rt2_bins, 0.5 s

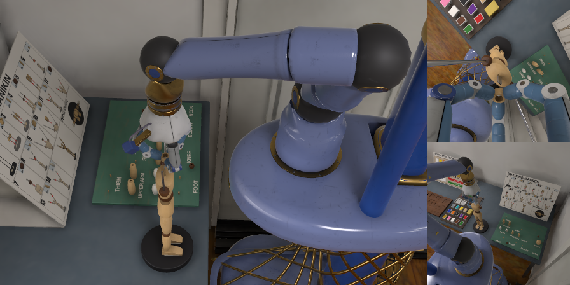R 364 121 332, 0 -1 -100, 37 -93 1, 12, tips 0 -15 132, 13 7 132, -11 6 132. Base. Camera 315 808 1160, -4 -66 -75, -100 1 5

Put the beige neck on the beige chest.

0 130 129 112 128 127 128 255 128 128 128 128 128 128 128 128 128 128 128 128
